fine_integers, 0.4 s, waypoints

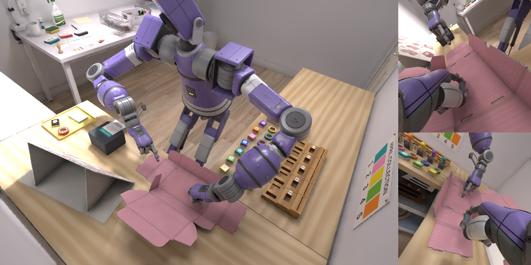R 355 -2 62, 3 7 -100, 25 96 8, 0, tips 33 78 94, 29 110 121, 5 40 64, -10 38 59. L 383 311 14, 0 6 -100, -6 100 6, 0, tips 33 -78 94, 29 -110 121, 6 -40 64, -10 -38 58. Base. Camera 817 503 838, -63 -35 -69, -56 83 9
35499,-192,6201,4021,30969,1186,0,3323,7773,9412,2877,11007,12130,505,4035,6409,-980,3772,5865,38339,31130,1439,961,-31370,-903,0,3251,-7810,9442,2875,-10993,12120,556,-4034,6411,-1009,-3770,5834,0,0,0

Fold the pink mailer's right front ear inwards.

28943,-81,7184,3022,31151,897,0,3322,7769,9408,2806,10994,12136,502,4037,6401,-979,3775,5859,38149,31514,131,1049,-31264,-1911,0,3292,-7916,9427,2685,-9818,12441,551,-3999,6460,-1009,-3773,5826,-18,-13,1
